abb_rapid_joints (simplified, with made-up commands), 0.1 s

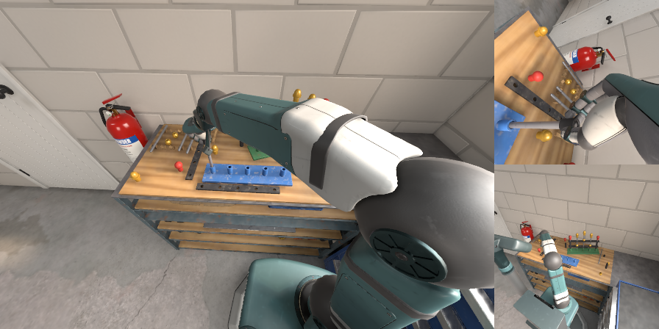R joints -51 6 99 29 -38, 421 435 214, 44 -5 -90, 16 99 3, 12, tips 15 31 124, 23 57 126, 6 60 125. Torso joints 476. Base. Head 13 49. Camera 16 190 595, 64 14 -75, 22 -98 0
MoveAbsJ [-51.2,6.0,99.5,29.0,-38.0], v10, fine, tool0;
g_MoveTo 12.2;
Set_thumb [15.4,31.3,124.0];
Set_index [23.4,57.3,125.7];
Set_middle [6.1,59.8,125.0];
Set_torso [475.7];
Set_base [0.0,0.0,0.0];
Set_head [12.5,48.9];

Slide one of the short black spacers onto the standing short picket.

MoveAbsJ [-51.2,7.4,104.1,23.0,-38.0], v300, fine, tool0;
g_MoveTo 0.1;
Set_thumb [16.2,43.9,120.0];
Set_index [22.1,50.6,123.5];
Set_middle [6.1,54.3,123.0];
